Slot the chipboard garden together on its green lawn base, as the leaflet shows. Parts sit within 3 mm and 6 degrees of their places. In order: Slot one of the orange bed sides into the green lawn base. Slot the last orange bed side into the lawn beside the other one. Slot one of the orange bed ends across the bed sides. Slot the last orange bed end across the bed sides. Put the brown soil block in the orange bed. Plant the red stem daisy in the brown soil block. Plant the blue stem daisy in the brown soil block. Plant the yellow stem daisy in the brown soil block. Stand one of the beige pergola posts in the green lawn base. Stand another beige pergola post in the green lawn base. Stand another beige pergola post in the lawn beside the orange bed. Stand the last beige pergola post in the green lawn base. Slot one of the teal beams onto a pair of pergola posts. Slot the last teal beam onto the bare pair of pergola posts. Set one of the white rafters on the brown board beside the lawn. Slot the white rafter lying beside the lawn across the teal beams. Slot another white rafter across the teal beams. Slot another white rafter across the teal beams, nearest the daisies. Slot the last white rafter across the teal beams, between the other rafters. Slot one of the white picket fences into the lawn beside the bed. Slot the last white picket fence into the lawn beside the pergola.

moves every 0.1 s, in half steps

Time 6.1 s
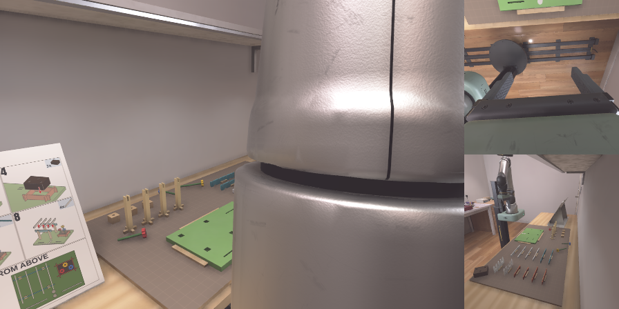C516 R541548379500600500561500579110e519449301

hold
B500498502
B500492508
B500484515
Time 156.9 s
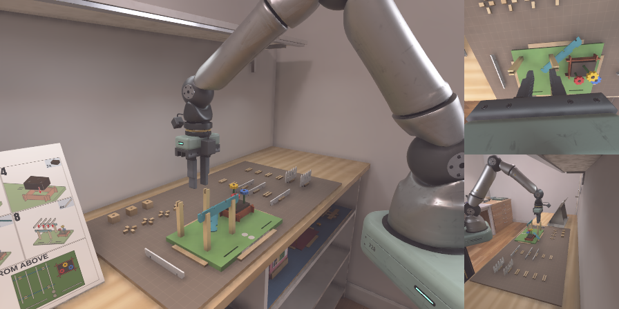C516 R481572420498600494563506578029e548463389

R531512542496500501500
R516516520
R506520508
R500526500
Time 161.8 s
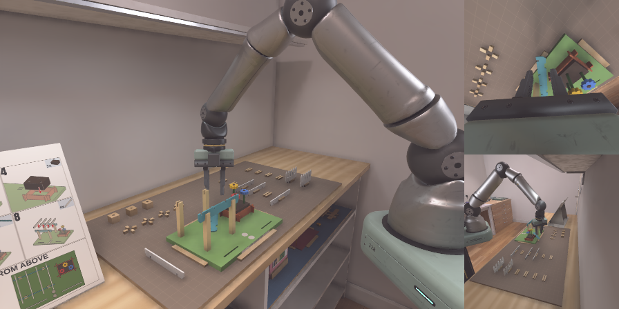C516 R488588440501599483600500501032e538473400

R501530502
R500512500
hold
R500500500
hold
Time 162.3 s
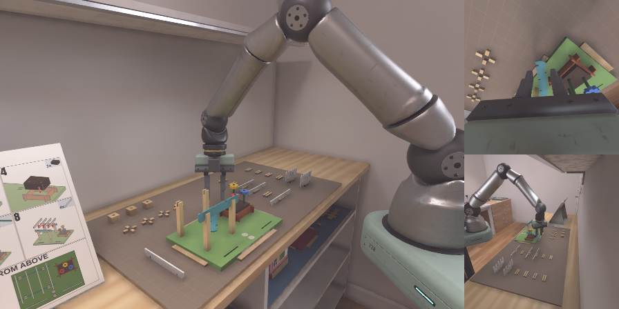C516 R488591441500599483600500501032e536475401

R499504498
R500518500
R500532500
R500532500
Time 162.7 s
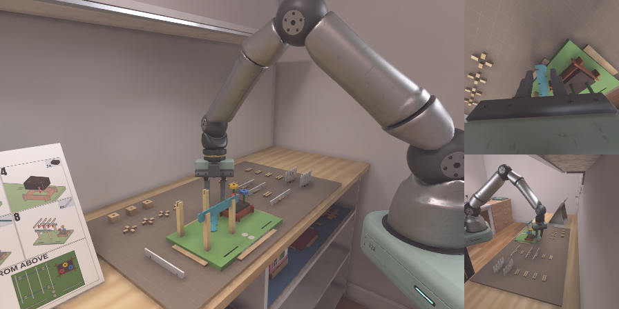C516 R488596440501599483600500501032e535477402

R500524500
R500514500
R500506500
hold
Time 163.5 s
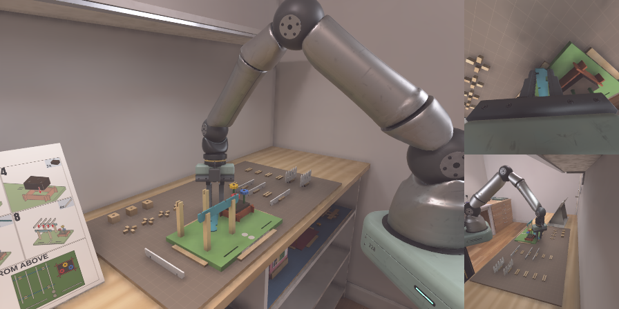C516 R488598440500598483600500501021e533478403

hold
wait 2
R500498500
R500494500
R503486500
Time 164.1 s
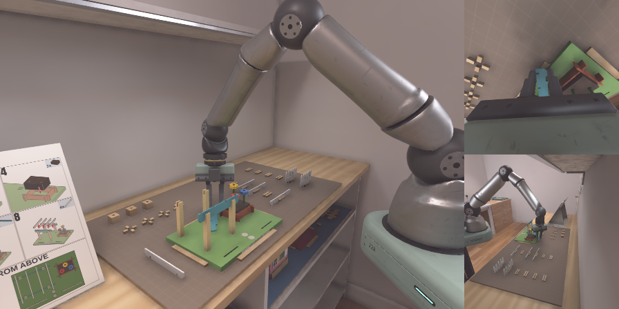C516 R488598440500598483600500501021e534478403

R503478500
R500474500
R500474500
R503480500
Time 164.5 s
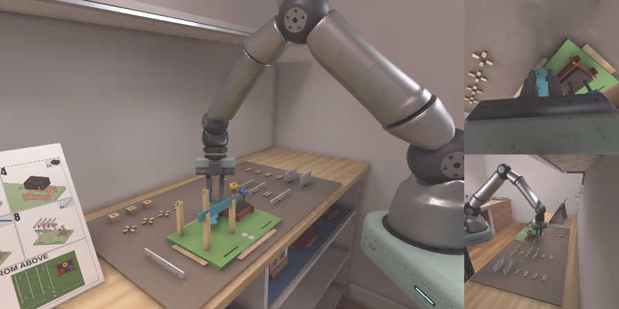C516 R489593440500598483600500501021e536475401

hold
hold
hold
hold
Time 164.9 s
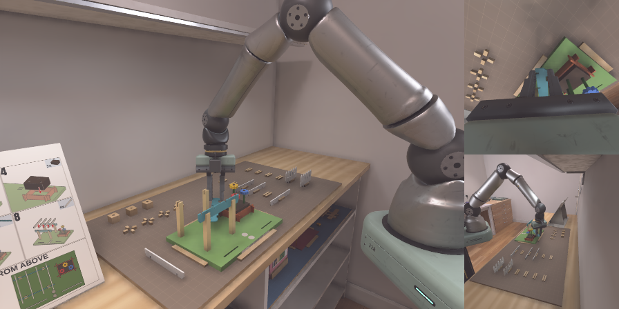C516 R489591441500598483600500501021e536475401

R501498507
R504498518
R509496531
R510492545
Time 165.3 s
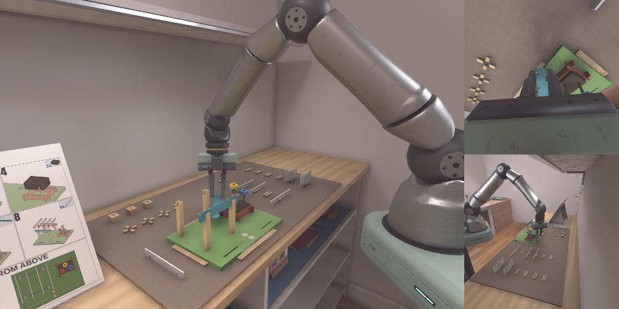C516 R490591446500598483600500501021e537475403

R507492561
R500492568
R484496566500502500500
R467498559500506500500
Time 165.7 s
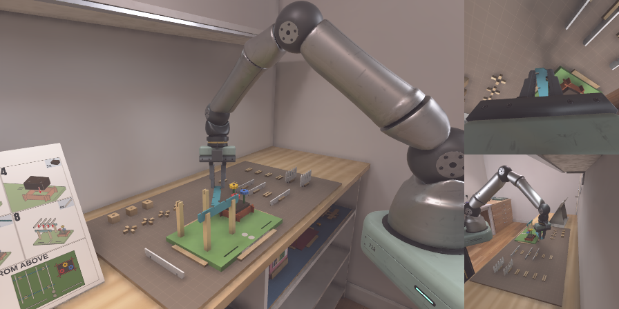C516 R488589460500598482600500500021e535479411

R451502544502516499500
R438504528502524499500
R429506510503528500500
R428508499503528500500
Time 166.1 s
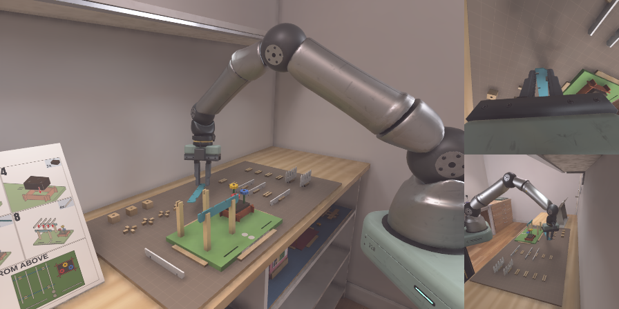C516 R475590465498599484598499482021e529489414

R427508489502528499500
R429508485500528500500
R430508479501528502500
R433508476501528502500
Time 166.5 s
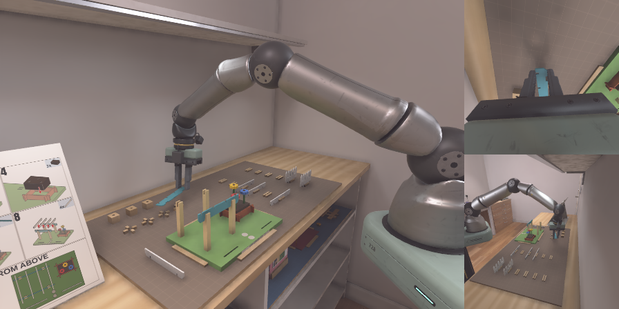C516 R459592461495599485592499461021e523498412

R433508474500528500500
R435508472500528500500
R441508473500526500500
R450506476500522500500
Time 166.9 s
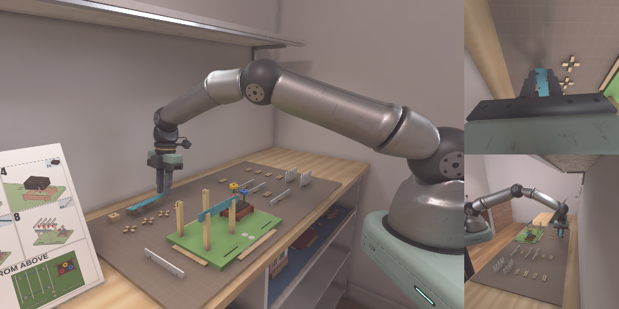C516 R445594455493599486583498444021e518507410

R466504483500514503500
R480502490500508503500
R492502496500504500500
hold
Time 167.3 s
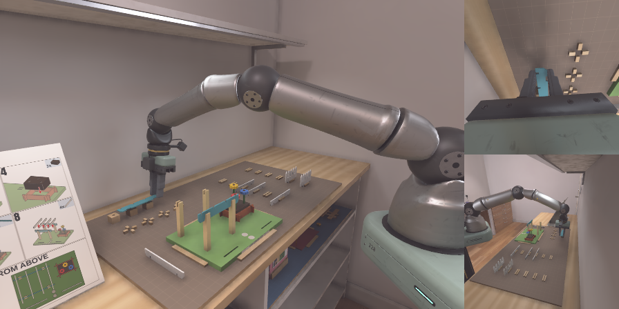C516 R441594453491599487579499439021e516510409

hold
hold
R500506500
R500512500
R500512500
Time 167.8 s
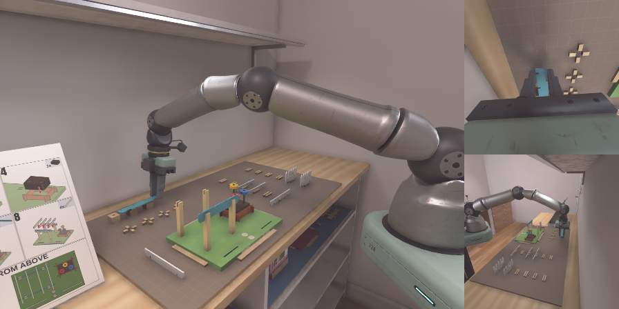C516 R442595453491599487579499439021e516511409

R500508500500500500511
hold
hold
hold
R500498500
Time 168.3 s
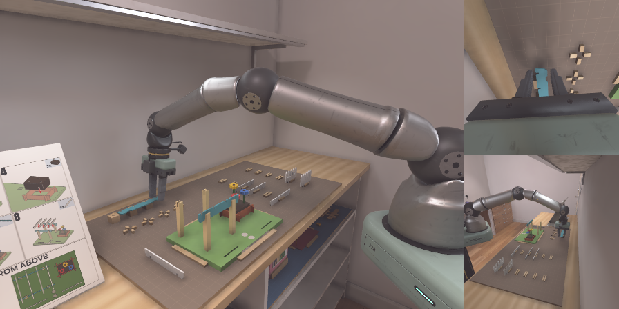C516 R442596453491599487579499439032e516511410

R500492500
R499484498500500500494
R494488492502500499500
R488496484505502496500
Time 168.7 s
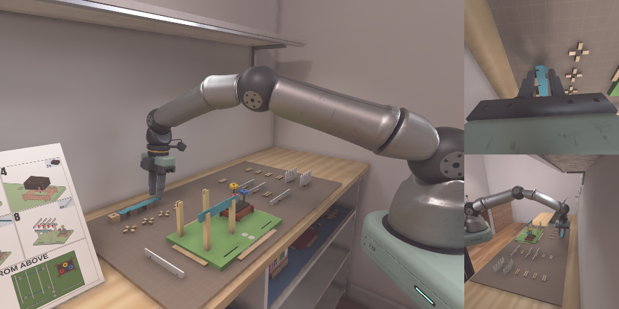C516 R441594453492599487579499439026e516510409

R479500473509502493500
R473500465512502493500
R472500464514500492500
R474500467512500493500
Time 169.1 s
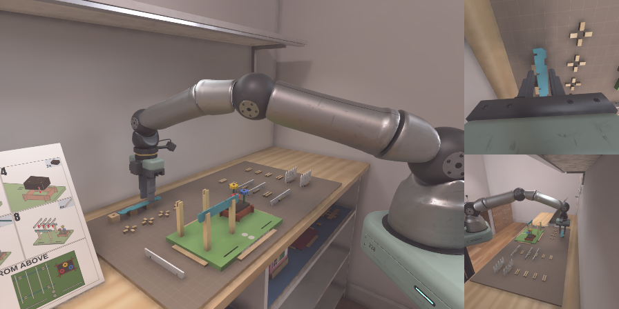C516 R436594446497600496578500438026e513515403

R480500475508502494500
R489500486505502496500
R495500494
hold
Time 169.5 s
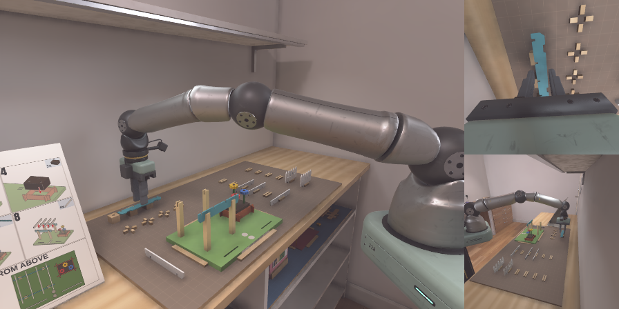C516 R433594442500600500578500437026e511519401

hold
hold
R500510500
R500520500
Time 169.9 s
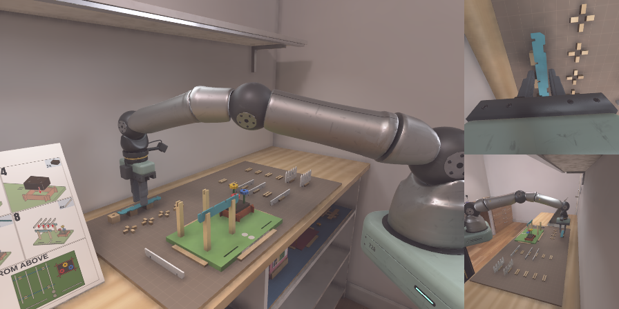C516 R433595442500600500578500437026e511519401

R500526500
R500526500
R500524500
R502520499
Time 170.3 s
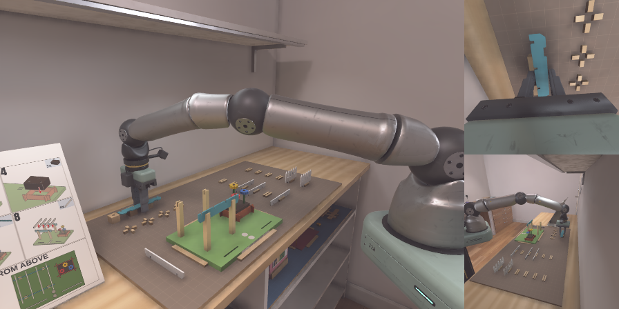C516 R433601442500600500578500437026e511522401

R503510498
R505504496
R506500495
R506500495
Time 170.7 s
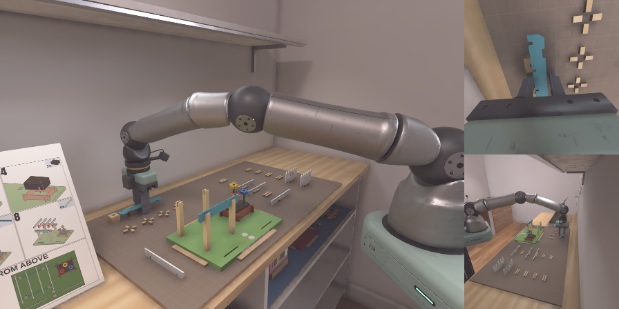C516 R434602441500600500578500437026e511520400

R505500496
R503500498
hold
hold
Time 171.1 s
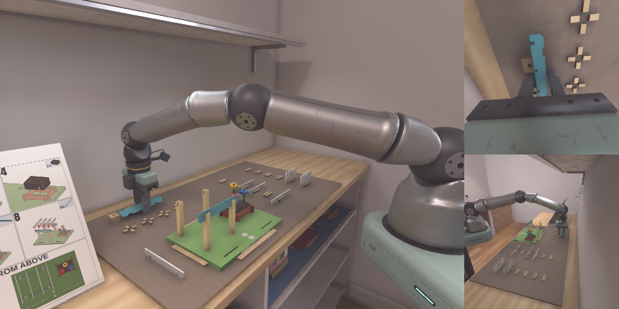C516 R434602441500600500578500437026e511519399

R495500504
R491500507
R487500510
R489500511
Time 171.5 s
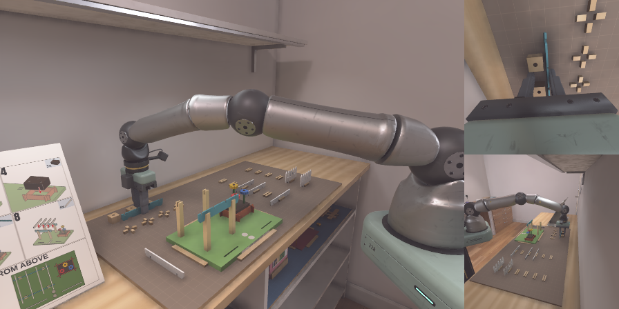C516 R432602442500600500578500437026e511522401

hold
hold
R507498492
R513496487
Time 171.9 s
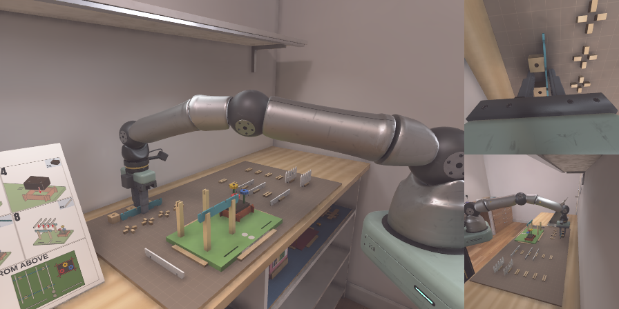C516 R433601442500600500578500437026e511523402

R511490489
R505486496
R501490502
hold
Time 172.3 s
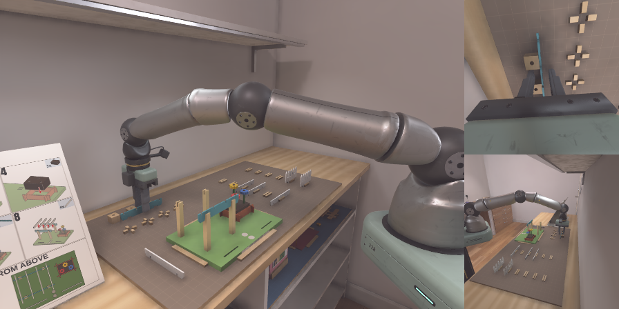C516 R434599441500600500578500437026e511519399

hold
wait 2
R503500500500500500474
hold
hold
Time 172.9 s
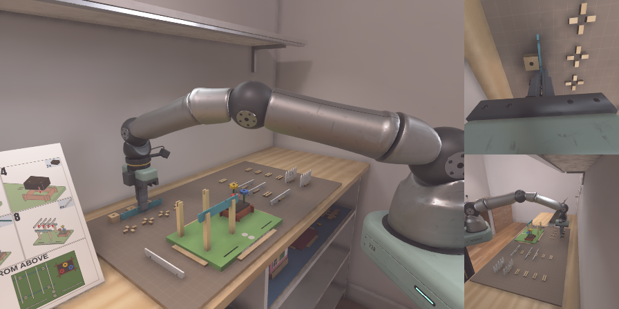C516 R434599441500600500578500437002e511518399

hold
hold
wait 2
R500496500
R502490499
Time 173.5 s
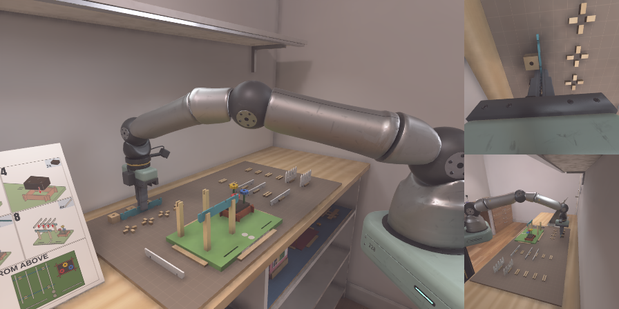C516 R434599441500600500578500437002e511518399

R502478499
R502470499
R503460498e504480489
R509452493
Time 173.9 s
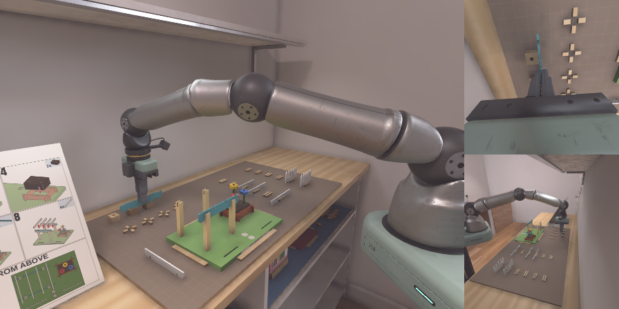C516 R435591441500600500578500437002e512514398

R531450481
R555448469
R572444456
R580444450
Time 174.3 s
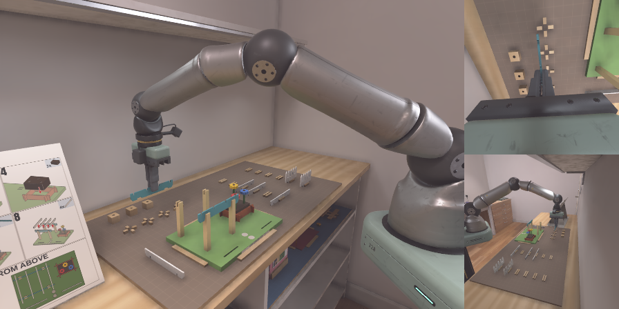C516 R448580433499600500578500437002e518496387

R583446447
R580450450
R569460458
R554472468
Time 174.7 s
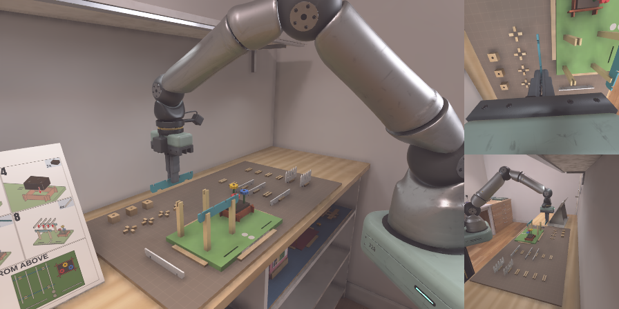C516 R464570423500600500578500437002e532477377

R532492482
R512510493
hold
hold
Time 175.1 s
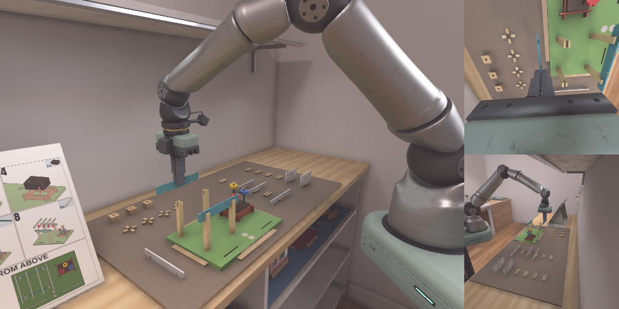C516 R467571421500600500578500437002e534474375

hold
hold
R509502493
R522502485
R531502478
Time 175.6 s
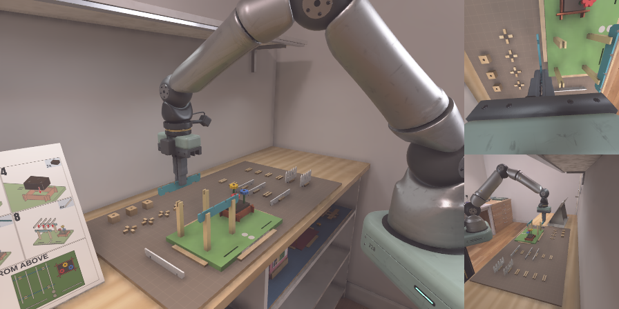C516 R469571420500600500578500437002e536473374

R537504473
R535506473
R527506479
R514504489
